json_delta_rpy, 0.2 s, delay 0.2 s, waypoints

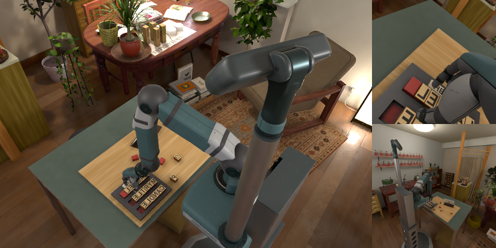R 464 170 74, -11 17 -98, 99 7 -10, 28, tips 15 20 124, 14 82 126, 6 44 74. Base. Camera -181 559 1247, 45 -53 -72, -75 -66 3

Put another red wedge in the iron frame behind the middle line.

{"arm": {"position": {"x": 23.0, "y": -157.0, "z": 3.8}, "rotation": {"roll": -16.5, "pitch": 4.1, "yaw": 9.6}, "grip": 0.21, "thumb": {"thumb_x": 0.0, "thumb_y": 2.0, "thumb_z": 0.0}, "index": {"index_x": 0.9, "index_y": -7.8, "index_z": -1.1}, "middle": {"middle_x": 0.0, "middle_y": 0.1, "middle_z": 0.0}}, "base": {"forward": -0.3, "left": 0.0, "turn_left": 0.0}}
